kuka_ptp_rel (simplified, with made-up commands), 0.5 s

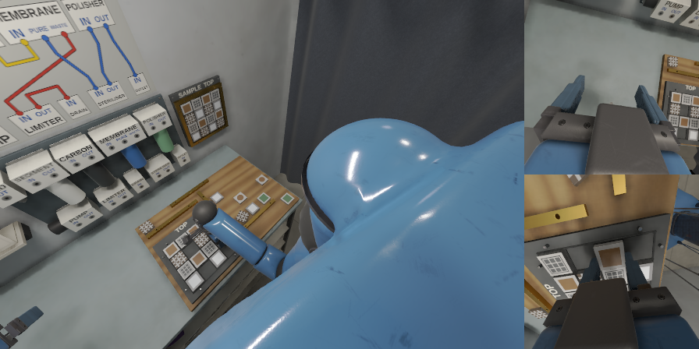R joints -12 -2 113 0 -112 102, 407 -147 59, 0 0 -100, -100 1 0, 47. L joints 22 8 137 14 -109 -13, 491 330 269, 60 0 -80, 0 -100 0, 94. Torso joints 740. Base. Camera 82 -56 820, 43 -46 -77, -73 -68 0

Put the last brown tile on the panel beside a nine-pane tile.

R: PTP_REL {A1 -0.16, A2 -0.16, A3 -0.72, A4 0.00, A5 0.88, A6 0.16}
R: GRIP(37.5)
